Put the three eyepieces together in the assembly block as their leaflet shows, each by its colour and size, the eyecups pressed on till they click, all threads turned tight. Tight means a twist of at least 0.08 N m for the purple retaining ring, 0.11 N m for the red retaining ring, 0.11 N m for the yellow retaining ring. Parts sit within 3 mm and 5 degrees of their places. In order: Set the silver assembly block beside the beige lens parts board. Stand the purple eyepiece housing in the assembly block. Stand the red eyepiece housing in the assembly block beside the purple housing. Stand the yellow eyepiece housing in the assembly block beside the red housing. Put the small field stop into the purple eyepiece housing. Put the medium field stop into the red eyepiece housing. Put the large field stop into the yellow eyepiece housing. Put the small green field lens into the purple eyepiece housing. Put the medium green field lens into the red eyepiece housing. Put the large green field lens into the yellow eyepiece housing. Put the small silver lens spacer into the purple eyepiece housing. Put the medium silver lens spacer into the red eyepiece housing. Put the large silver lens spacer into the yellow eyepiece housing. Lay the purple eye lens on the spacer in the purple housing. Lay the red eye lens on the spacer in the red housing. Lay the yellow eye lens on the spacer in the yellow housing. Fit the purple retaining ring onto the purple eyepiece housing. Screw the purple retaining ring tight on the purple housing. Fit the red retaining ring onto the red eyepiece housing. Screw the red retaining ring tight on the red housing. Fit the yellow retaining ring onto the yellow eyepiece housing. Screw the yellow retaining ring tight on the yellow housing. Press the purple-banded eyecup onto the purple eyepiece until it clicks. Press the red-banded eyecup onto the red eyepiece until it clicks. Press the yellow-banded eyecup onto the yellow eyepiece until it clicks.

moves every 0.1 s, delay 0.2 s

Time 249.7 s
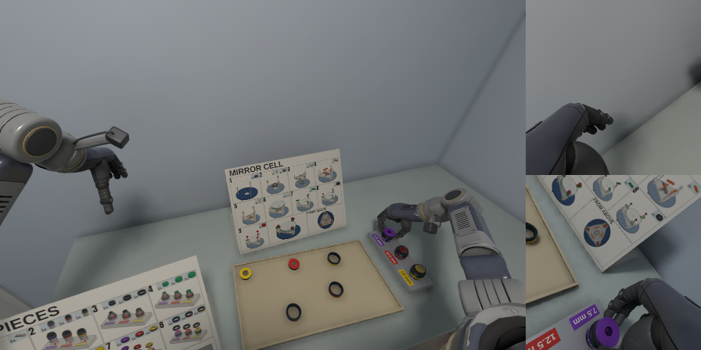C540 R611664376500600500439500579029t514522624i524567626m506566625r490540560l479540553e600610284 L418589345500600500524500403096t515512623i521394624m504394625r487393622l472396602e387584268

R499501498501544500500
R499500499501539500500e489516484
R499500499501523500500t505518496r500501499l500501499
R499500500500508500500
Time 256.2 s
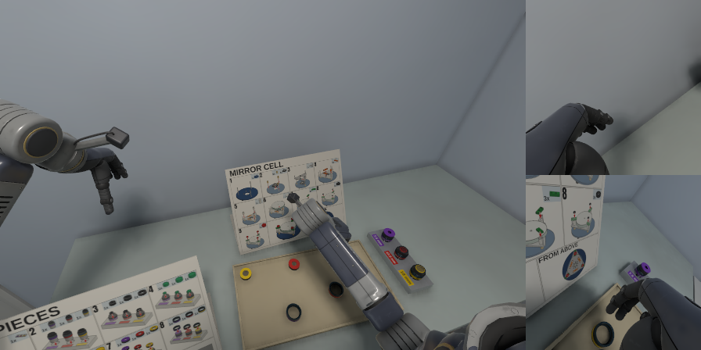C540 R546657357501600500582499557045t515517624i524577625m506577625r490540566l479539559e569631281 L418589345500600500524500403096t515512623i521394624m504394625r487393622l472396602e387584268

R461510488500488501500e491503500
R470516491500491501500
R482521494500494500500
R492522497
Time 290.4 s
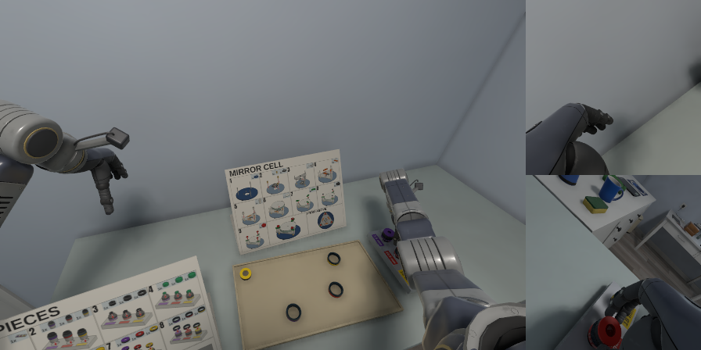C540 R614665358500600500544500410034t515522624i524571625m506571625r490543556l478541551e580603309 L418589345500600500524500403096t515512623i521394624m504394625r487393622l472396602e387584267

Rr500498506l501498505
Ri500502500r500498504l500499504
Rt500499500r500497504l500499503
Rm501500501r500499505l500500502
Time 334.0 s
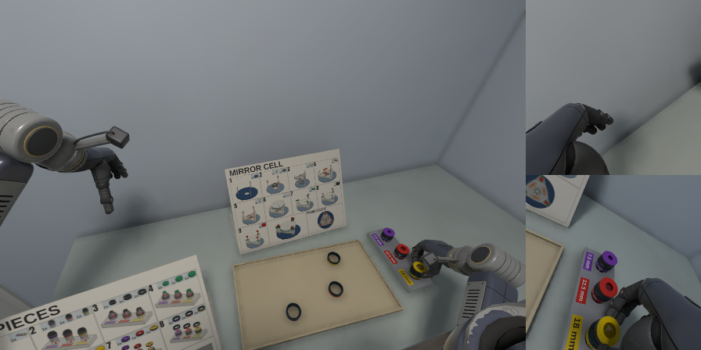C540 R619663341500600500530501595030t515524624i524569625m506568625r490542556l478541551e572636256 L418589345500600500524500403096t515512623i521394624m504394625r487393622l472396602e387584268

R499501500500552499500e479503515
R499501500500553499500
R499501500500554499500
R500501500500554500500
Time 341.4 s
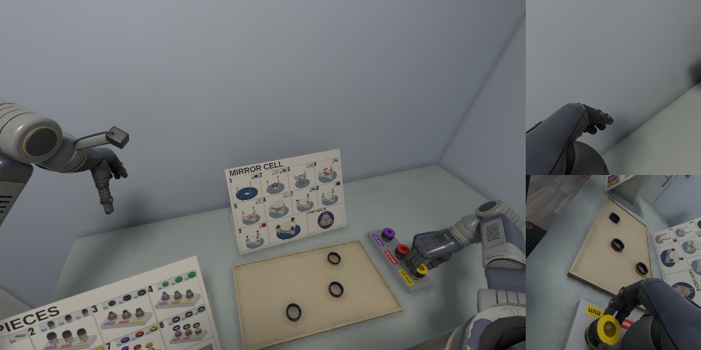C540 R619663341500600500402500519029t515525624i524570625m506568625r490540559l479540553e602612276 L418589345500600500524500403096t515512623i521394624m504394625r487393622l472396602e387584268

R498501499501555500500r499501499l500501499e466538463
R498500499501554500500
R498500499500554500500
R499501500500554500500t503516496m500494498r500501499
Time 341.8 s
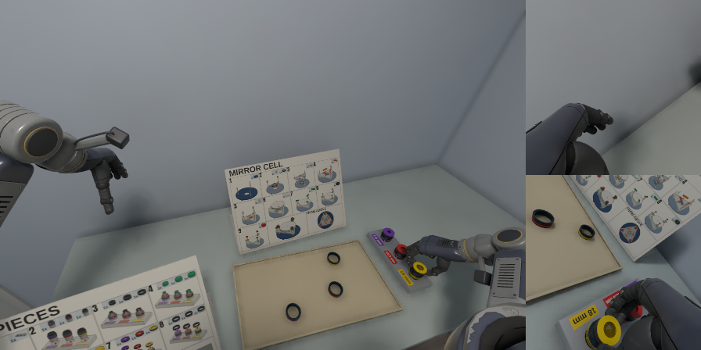C540 R619663342500600500446500584029t514524624i523569625m506568625r490541557l478541551e589628261 L418589345500600500524500403096t515512623i521394624m504394625r487393622l472396602e387584268

R499500500501554500500
R498500500500554500500
R498500500500553500500
R499500501500552499500e476506508
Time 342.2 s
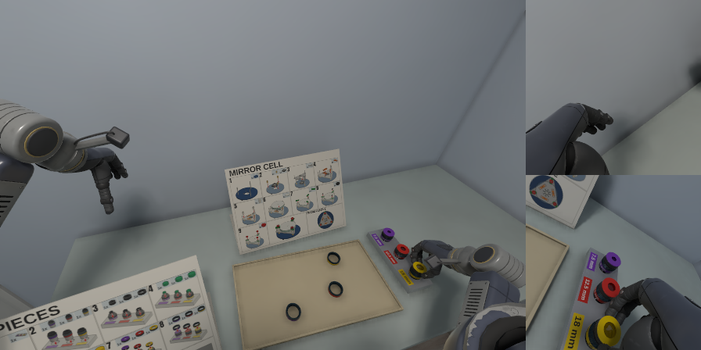C540 R619663341500600500524500597029t514524624i523569625m506568625r490542556l478542551e571636257 L418589345500600500524500403096t515512623i521394624m504394625r487393622l472396602e387584268

R499501500500552499500e482503516
R499501500500551499500
R499501500500552499500
R500500501500553499500
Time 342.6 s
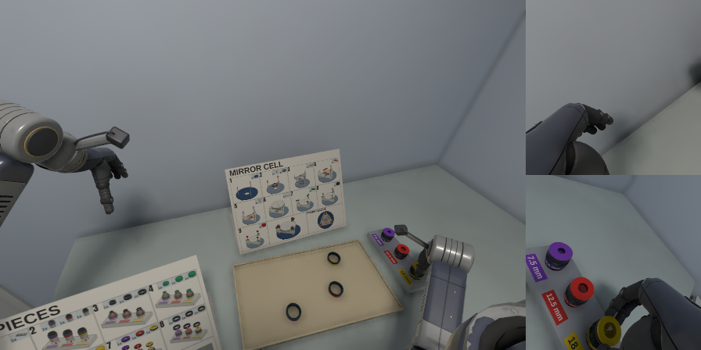C540 R619663341500600500585501552029t514524624i523569625m506568625r490542556l478542551e564637262 L418589345500600500524500403096t515512623i521394624m504394625r487393622l472396602e387584268

R500500501500554500500
R500500500500554500500
R500500500500545499500
R500500501500525499500
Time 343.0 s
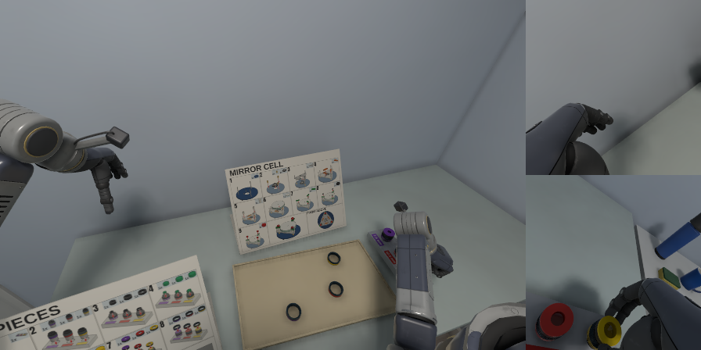C540 R619663341500600500597500475029t514524624i523569625m506568625r490542556l478542551e570632278 L418589345500600500524500403096t515512623i521394624m504394625r487393622l472396602e388584268

Rt505516497r500501500
hold
R500500500
Rt502510498i500495499m500496499
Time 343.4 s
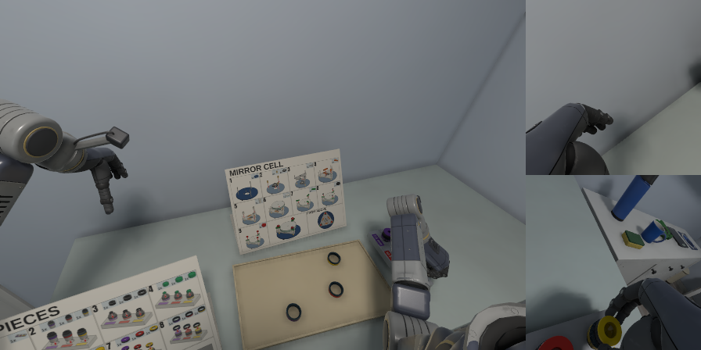C540 R619663341501600500584499446029t514524624i523570625m506568625r490543556l478542551e571630283 L418589345500600500524500403096t515512623i521394624m504394625r487393622l472396602e387584268

Rt499501500i500499500m500499500
R501500500t499499500i500501500m500501500r500499500
Rt499497500i500502500m500503500
Rt500497500i500503500m500504500
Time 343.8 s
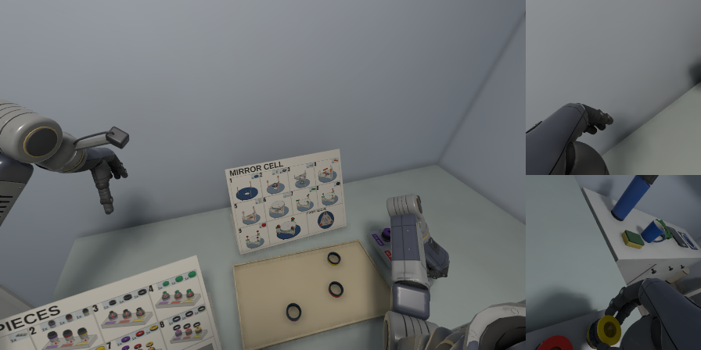C540 R619663341501600500584499446031t514524624i524571625m506569625r490543556l478542551e571630283 L418589345500600500524500403096t515512623i521394624m504394625r487393622l472396602e387584268

Rt500497500i500504500m500504500
R500499499i500502500
Rt500498500m500502500r500500502l500499501
Rt501498500m500502500r500500504
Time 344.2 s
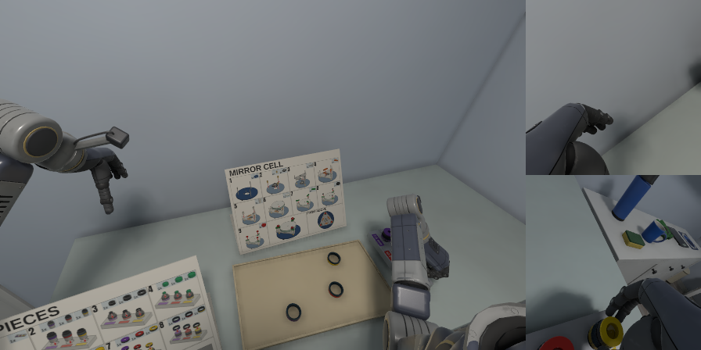C540 R619664341500600500584500446039t514520624i524574625m506574625r490542556l478542551e570630283 L418589345500600500524500403096t515512623i521394624m504394625r487393622l472396602e387584268

Ri500501500r500499503l501498505
R500499499m501501500r500498506l500499504
R500497500r500499505l500499503
R500496500500492500500l500500502
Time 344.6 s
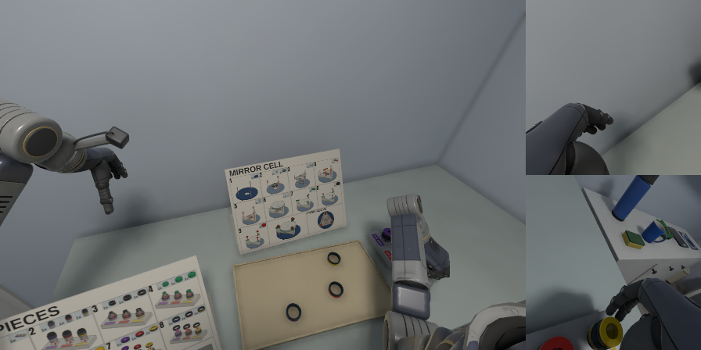C540 R619663341501600500584500446042t515518624i524575625m506575625r490541561l479540555e571630283 L418589345500600500524500403096t515512623i521394624m504394625r487393622l472396602e387584268

R500498499500471500500r500500502
R500500498500454501500r500500502l501500502
R499500498500448501500
R499499498500447500500l500500502e487512462
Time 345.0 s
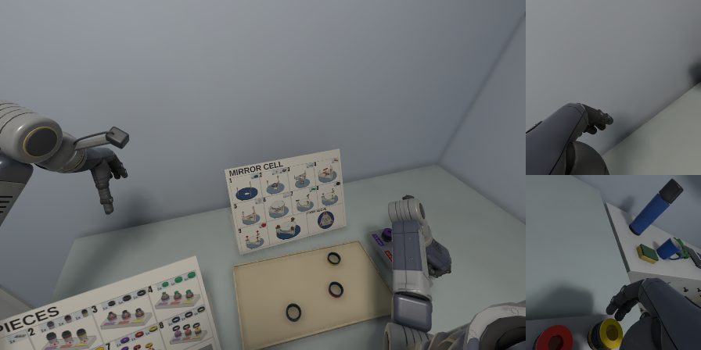C540 R619663341500600500598500482042t515518624i524575625m507575625r490540565l478540557e568634274 L418589345500600500524500403096t515512623i521394624m504394625r487393622l472396602e387584267

R499499499501448500500
R500500500501449500500
R500500500501449500500e503501482
R500499499501449500500
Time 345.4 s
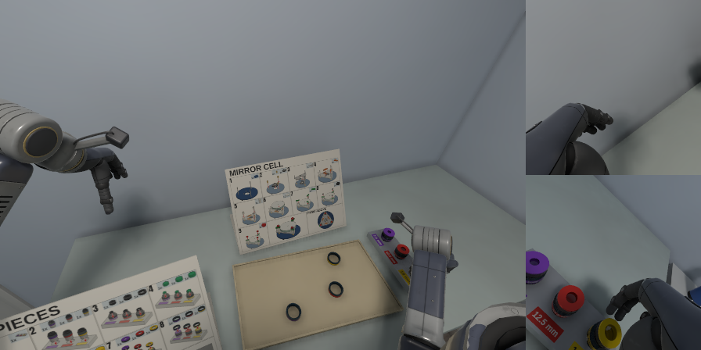C540 R619663342500600500582501558042t515518624i524575625m507575625r490541566l478540559e563638261 L418589345500600500524500403096t515512623i521394624m504394625r487393622l472396602e387584268

R501500498500448500500e522495495
R501500499500447500500
R501500498500447501500e541486504
R500500498500446501500
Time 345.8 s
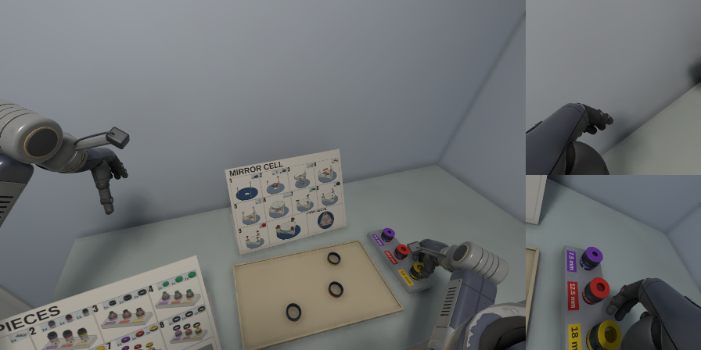C540 R619663342501600500517500599042t515518624i524575625m507575625r490541566l478540559e572636258 L418589345500600500524500403096t515512623i521394624m504394625r487393622l472396602e387584268

R501499498500446501500
R500499499500446501500
R500499499500447501500
R500499499500447500500
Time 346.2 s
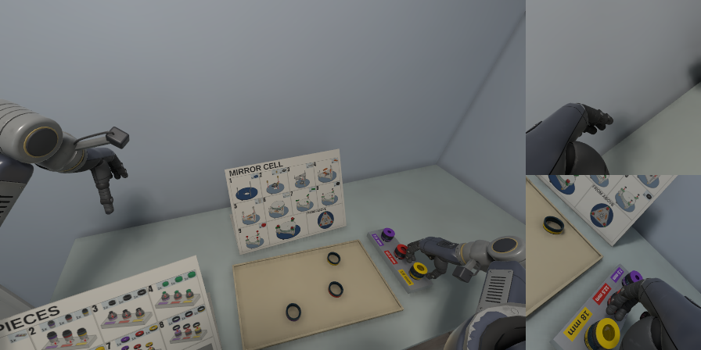C540 R619663342500600500440500580042t515518624i524575625m507575625r490541566l478540559e591626265 L418589345500600500524500403096t515512623i521394624m504394625r487393622l472396602e387584268

R500499499501447500500
R500498499501447501500
R499498498500447500500
R499499498500452500500
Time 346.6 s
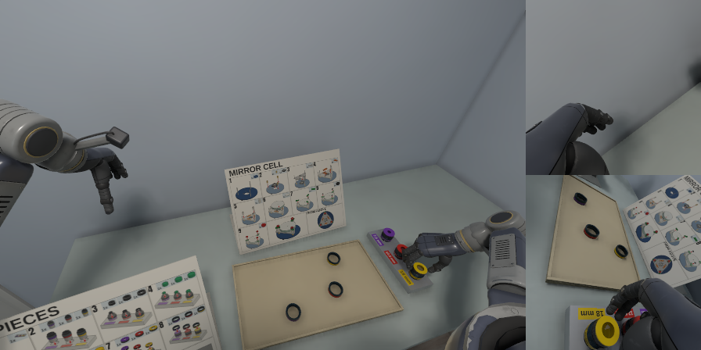C540 R619663342500600500401500512042t515518624i524575625m507575625r490541566l478540559e602609281 L418589345500600500524500403096t515512623i521394624m504394625r487393622l472396602e387584268

R500499498500472500500
R500498498500491500500
hold
hold
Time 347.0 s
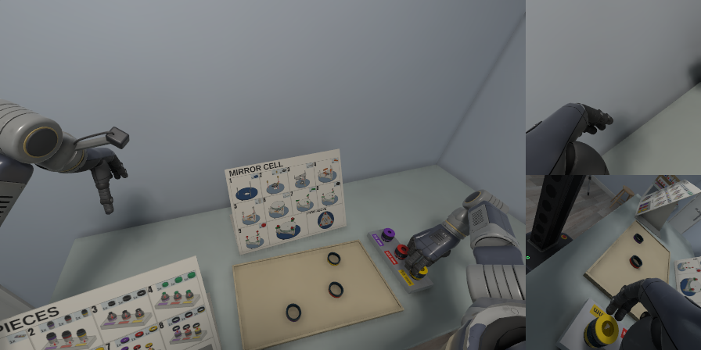C540 R619663341500600500406499467042t515518624i524575625m507575625r490541566l478540559e602599293 L418589345500600500524500403096t515512623i521394624m504394625r487393622l472396602e387584267

R499500499
Rt500501500m500499500
Rt500505500i500496500m500495500
hold
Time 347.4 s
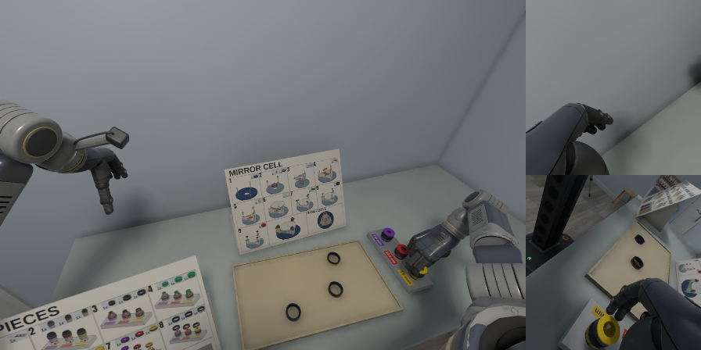C540 R619663342500600500406499467042t515518624i524575625m507575625r490541566l478540559e602599293 L418589345500600500524500403096t515512623i521394624m504394625r487393622l472396602e387584268

Rt500505500i500496500m500495500
Rt500504500i500496500m500495500
Rt500504500i500501500m500495500
Rt500501500i499500500m500499500
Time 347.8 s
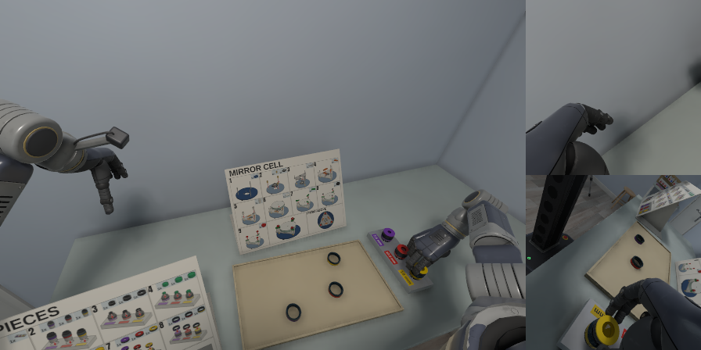C540 R619663342500600500406500467033t515523625i524572625m507570625r490541566l478540559e602599293 L418589345500600500524500403096t515512623i521394624m504394625r487393622l472396602e387584268

Rt501508498i499497499m500497498r500500499l501500499
Rt501514497i499493499m499494498r500500497l501500497
Rt501509498i500496499m500496498
R499501498t500509498i500495500m500495499r500500497
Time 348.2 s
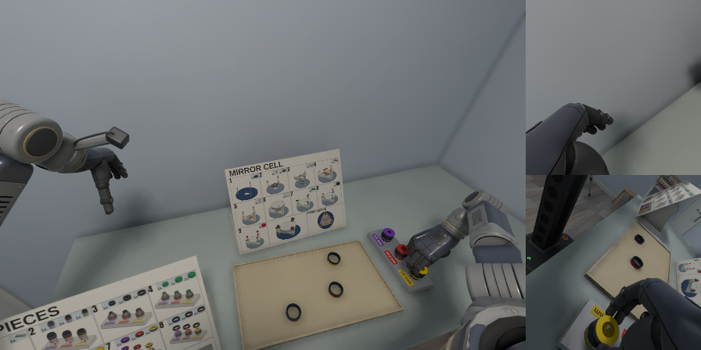C540 R619663342500600500406500467031t515525624i523572625m506569625r490541565l479540558e602599293 L418589345500600500524500403096t515512623i521394624m504394625r487393622l472396602e387584267

R499502498500514500500t500510497i500495499m500495498r500500497l500500498
R499502499500535500500i500494499l500500498e506522467
R500501498500549500500t501512497m500494498r500500497l500501498
R499501498500554500500t502514497i499493499m500494498r500500497l501501498
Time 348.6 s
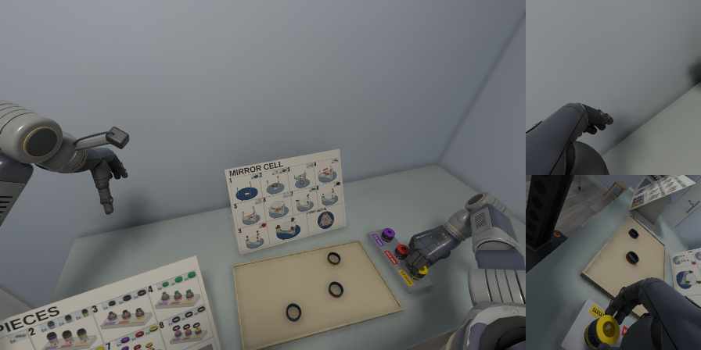C540 R619663342500600500400500491030t514525624i524571625m506569625r490540561l479540555e604603286 L418589345500600500524500403096t515512623i521394624m504394625r487393622l472396602e387584267

R499501499501555500500t503516497m500493498l500501498
R499501499501554500500r500501497l500501498
R498501499500554500500l500501498
R498501499500554500500
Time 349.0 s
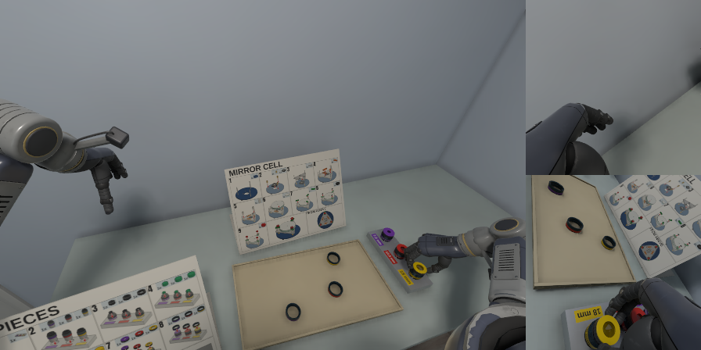C540 R619663342500600500424500565029t515525624i524570625m506568625r491541558l479541553e596621268 L418589345500600500524500403096t515512623i521394624m504394625r487393622l472396602e387584268

R498501500500554500500r499501499
R498501500501554500500
R498501500501555500500
R498501500500554500500r500502499
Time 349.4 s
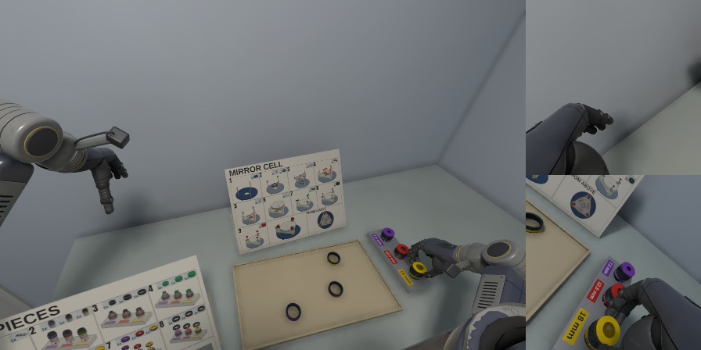C540 R619663342500600500495500600029t514524624i524570625m506568625r490542557l479542551e577634259 L418589345500600500524500403096t515512623i521394624m504394625r487393622l472396602e387584268

R498501501500553500500
R499501501501552500500e477505507
R499501501501552499500e483502515
R499501501500553499500t505517495m500495498
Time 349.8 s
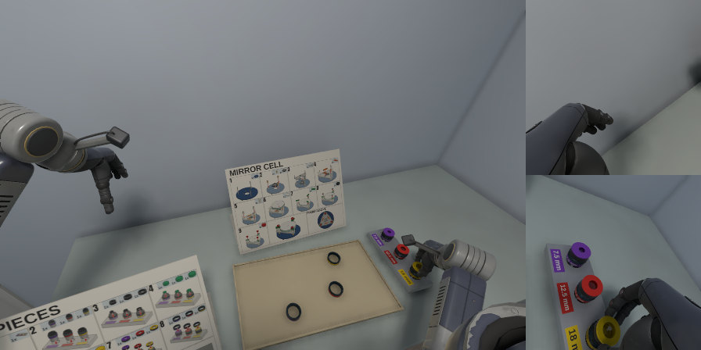C540 R619663342499600500568501573029t514524624i524569625m506568625r490543556l479542551e565638259 L418589346500600500524500403096t515512623i521394624m504394625r487393622l472396602e388584268

R499501501500554500500
R500501501500554500500
R501501501500554499500
R501500501500554499500
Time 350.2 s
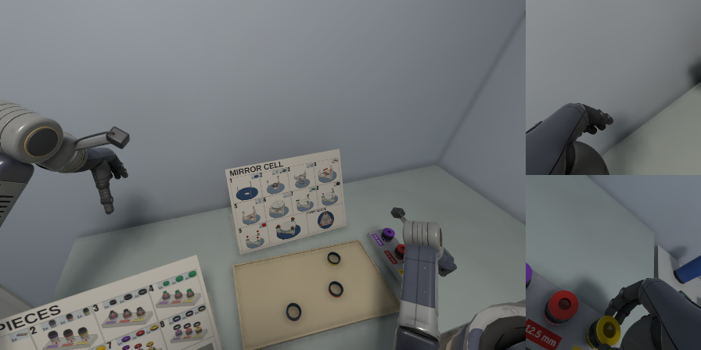C540 R619663341499600500600501502029t514525624i524570625m506568624r490543556l479542551e566636270 L418589346500600500524500403096t515512623i521394624m504394625r487393622l472396602e388584268

R500500501500542499500
R500500501500521500500
hold
hold
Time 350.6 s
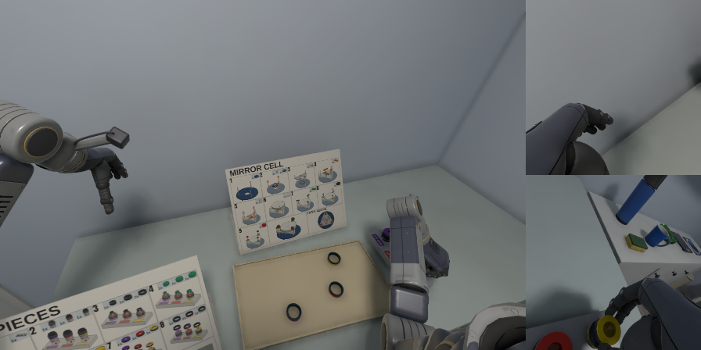C540 R619663341501600500584499446029t514525624i524570625m506569624r490543556l479542551e570630283 L418589345500600500524500403096t515512623i521394624m504394625r487393622l472396602e388584268

Rt505515497i499492498m500493499
R501500501t502508499i499496499m500496499
Rt499500500i500499500m500500499
Rt499499500i500502500m500502500
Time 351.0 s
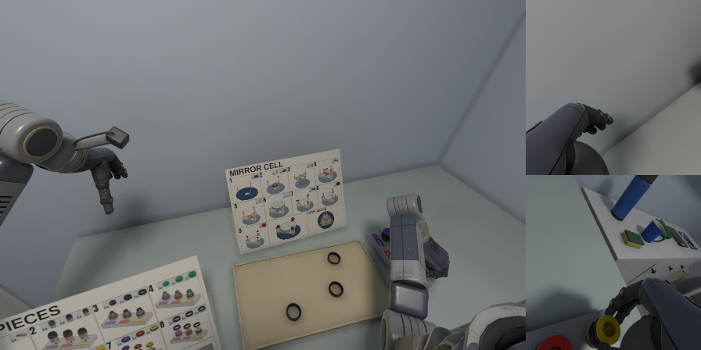C540 R619663341500600500584500446030t515524624i524571625m506569625r490543556l479542551e570630284 L418589345500600500524500403096t515512623i521394624m504394625r487393622l472396602e388584268

Rt500498500i500503500m500503500
Rt501497500i500504500m500504500
Rt501497500
Ri500502500m500502500
hold
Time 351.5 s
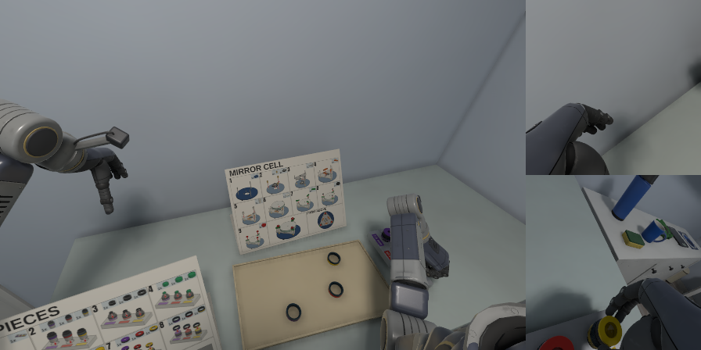C540 R619663341500600500584500446037t514522624i524574625m506573625r490543556l479542551e569630284 L418589345500600500524500403096t515512623i521394624m504394625r487393622l472396602e387584268

Rt500498500m500501500r500498503l500499501
R500498499r500496505l501498505
R500498499500488500500m500501500r500499505l500499504
R501499499500466500500m500501501r500499503l500499503
R500500498500452500500t501499500r500500502l500500502
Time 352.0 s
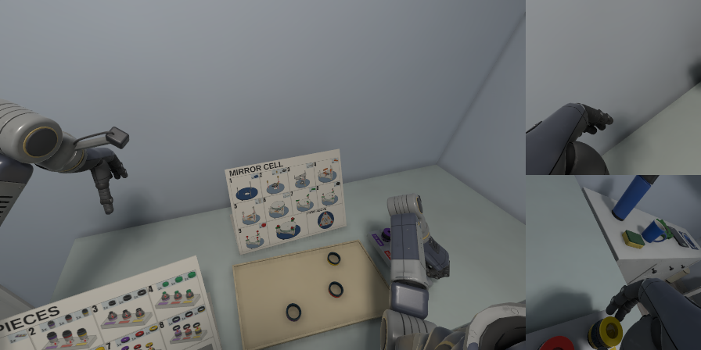C540 R619663342500600500585500448041t514519624i524575625m506575624r490540559l479540554e569630282 L418589345500600500524500403096t515512623i521394624m504394625r487393622l472396602e387584268

R499499498500448500500r500500502
R499499499500447500500r500500502l500500502
R500500499501448500500r500500502e490507470
R500500499501449500500r500500502l500500502
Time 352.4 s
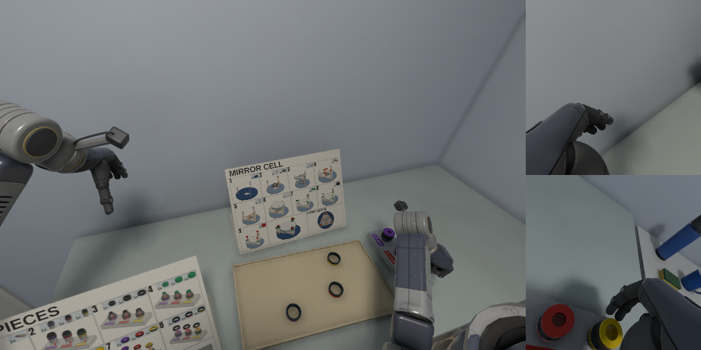C540 R619663342500600499599500516042t515518624i524575625m506576625r490541562l478540557e564637266 L418589345500600500524500403096t515512623i521394624m504394625r487393622l472396602e387584268

R500499499501449500500r500500502e506501484
R501500499500449500500r500500502
R502500498500448500500
R500500499500447500500l501499501
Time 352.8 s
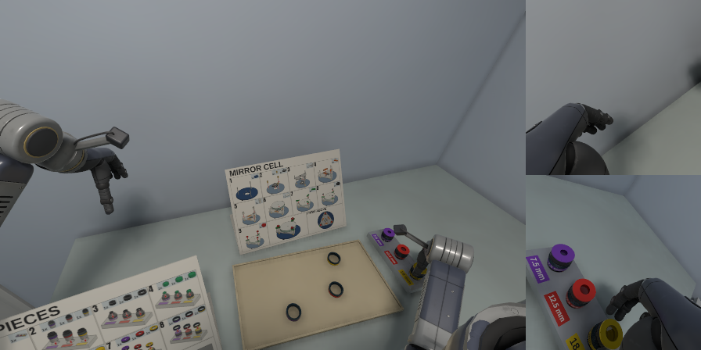C540 R619663342500600500559500581042t515518624i524575625m506576625r490541565l478540559e566638259 L418589345500600500524500403096t515512623i521394624m504394625r487393622l472396602e387584268

R500500499500447501500e540486507
R500499499500446501500
R501499498500446501500e549474513
R501499498500446501500
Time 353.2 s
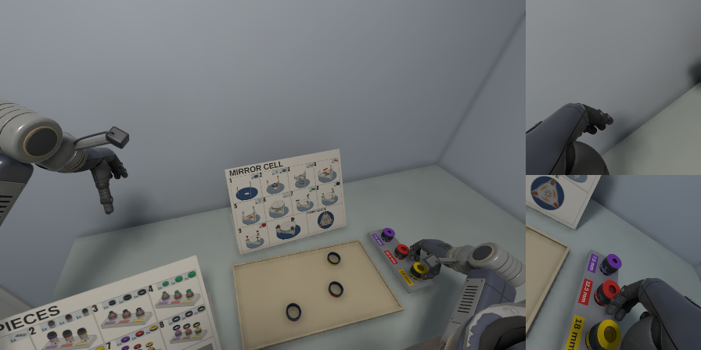C540 R619663342500600500483500599042t515518624i524575625m506576625r490541566l479539560e581632262 L418589345500600500524500403096t515512623i521394624m504394625r487393622l472396602e387584268

R501499498500447500500
R500499499501447500500
R500499499500447501500
R499499499500447500500
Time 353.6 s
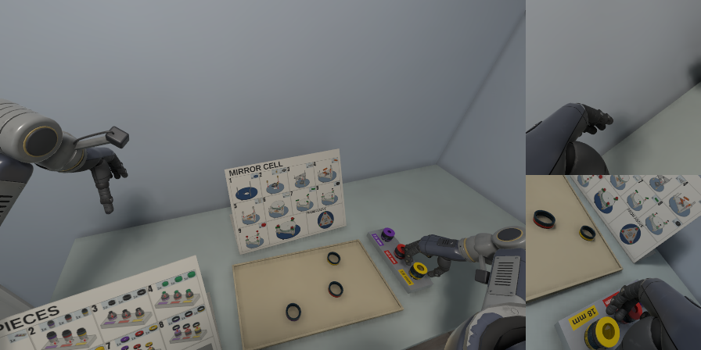C540 R619663342500600500417500555043t515518624i524575625m506576625r490540566l479539560e598617273 L418589345500600500524500403096t515512623i521394624m504394625r487393622l472396602e387584268

R499499499500447500500
R500499498500455500500
R500498498500476500500
hold
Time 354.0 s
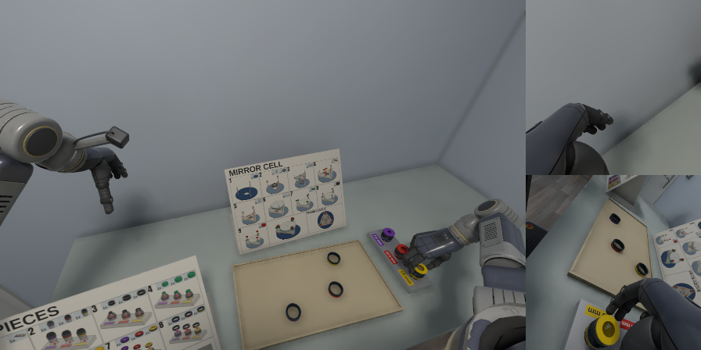C540 R619663342500600500402500479043t515518624i524575625m506576625r490540566l479539560e602600292 L418589345500600500524500403096t515512623i521394624m504394625r487393622l472396602e387584268

hold
hold
hold
Rt500502500i500498500m500497500
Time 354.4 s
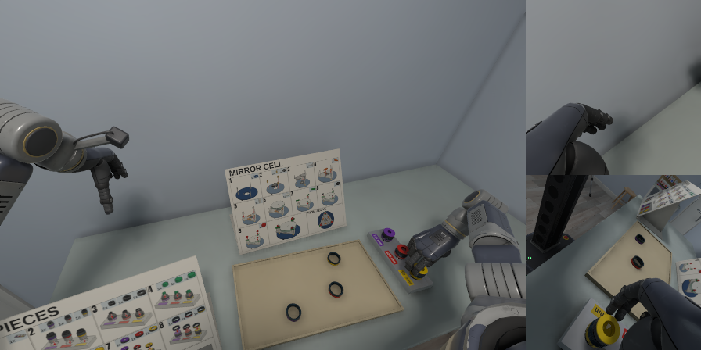C540 R619663342500600500406500467043t515518624i524575625m506576625r490540566l479539560e602599293 L418589345500600500524500403096t515512623i521394624m504394625r487393622l472396602e387584268

Rt500504500i500495500m500495500
Rm500495500
Rt500504500i500495500m500495500
Rt500503500i500501500m500495500
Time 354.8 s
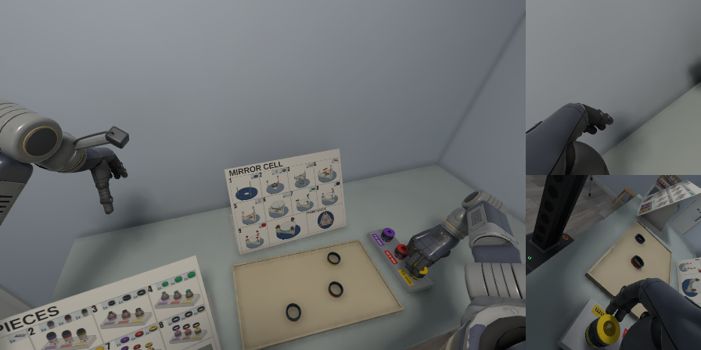C540 R619663342500600499406500467037t515520624i524573625m506572625r490540566l479539560e602599293 L418589345500600500524500403096t515512623i521394624m504394625r487393622l472396602e387584267

Rt499503500i500501500m500495500
Rt499500500i500498499m500499499
Rt500507499i500494499m500496498r500500499l500500499
Rt501509498i499494499m500495498r500500497l500500497
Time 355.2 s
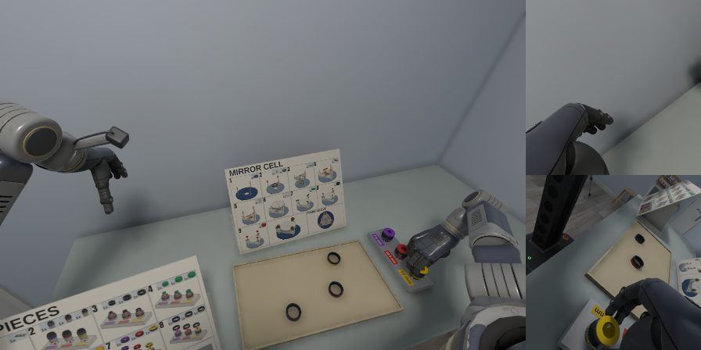C540 R619663342500600500406500467033t515522624i524572625m506569626r490540566l479539560e602599293 L418589345500600500524500403096t515512623i521394624m504394625r487393622l472396602e387584268

R499500499t501510498i499495499l501500497
R499501498500501500500t501511498i499494499m500494498r500500497
R499502498500518500500r500500497l501501497
R499502499501539500500t501511498
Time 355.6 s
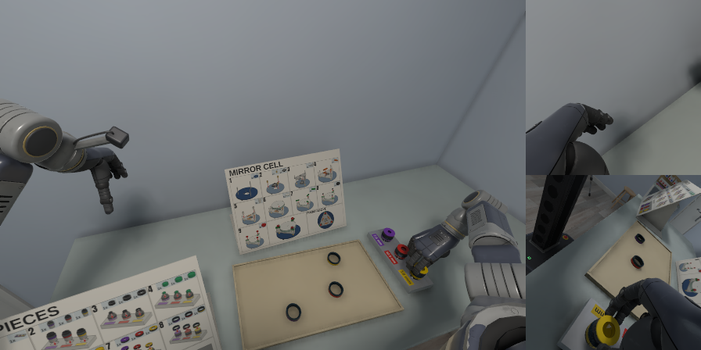C540 R619663342500600499405500468030t515524624i524570625m506568625r490540563l479539557e602599293 L418589345500600500524500403096t515512623i521394624m504394625r487393622l472396602e387584268

R500501498501551500500t502513497i499493499m499493498r500500497e499537453
R500501498500554500500t502515497i499492499r500500497l500500498
R500501499500554500500i499492498l500500498
R499501499500554500500r500501497l500500498
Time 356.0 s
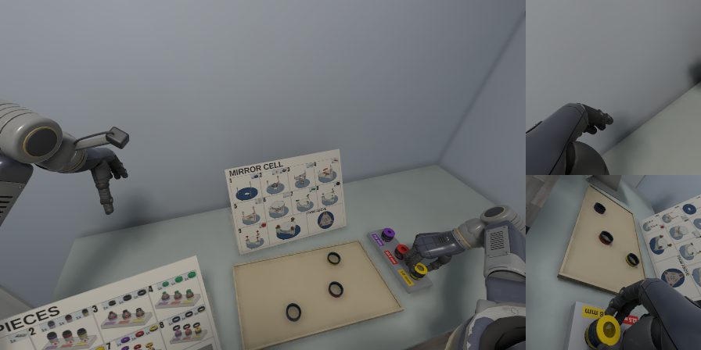C540 R619664342500600500406500534030t515524624i524570625m506568625r491540560l479540554e600614276 L418589345500600500524500403096t515512623i521394624m504394625r487393622l472396602e387584268

R498501499501555500500t502515496l500501498
R498500499501555500500
R499500499501554501500
R499501500500554500500t503516496r499501499l500501499
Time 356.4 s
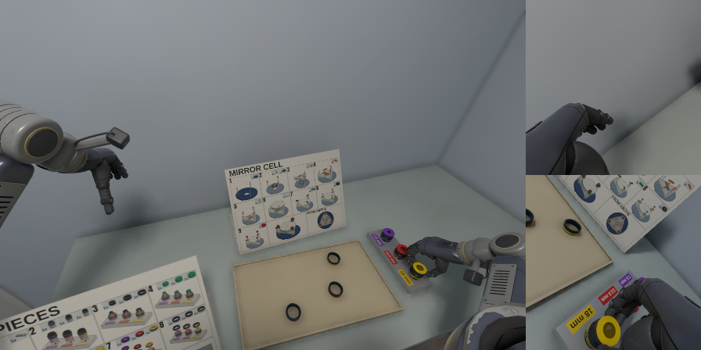C540 R619664342500600500461500592029t514523624i524569625m506567625r491541557l479541551e585630262 L418589345500600500524500403096t515512623i521394624m504394625r487393622l472396602e387584268

R498500500500553500500
R498500500501552500500
R499500501501551500500
R499500501500551499500e480505507
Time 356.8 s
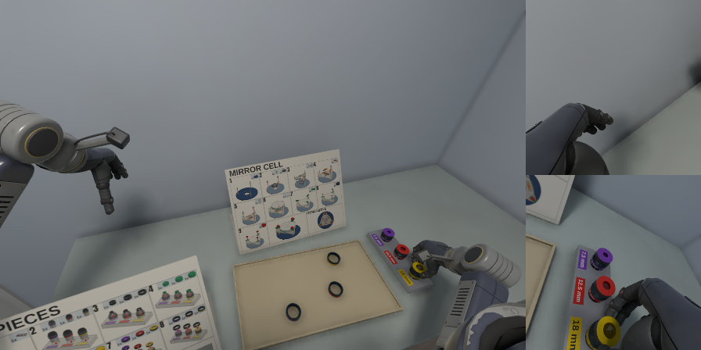C540 R619664342500600500538500592029t514523624i524569625m505567625r490542556l478542551e568637258 L418589345500600500524500403096t515512623i521394624m504394625r487393622l472396602e387584268

R499501500500552499500e486502515
R499501500500552500500
R499501501500552500500
R500501501500553499500
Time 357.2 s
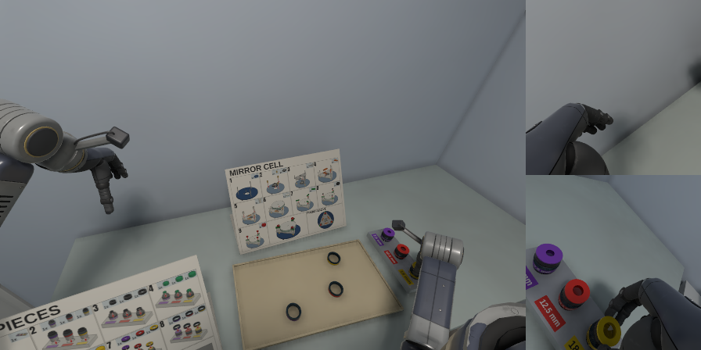C540 R619664341499600500592501540029t514523624i524569625m505567625r490542556l478542551e563638264 L418589345500600500524500403096t515512623i521394624m504394625r487393622l472396602e388584268

R500500501500554499500
R500500501500554499500
R500500501500542499500
R500500501500520500500
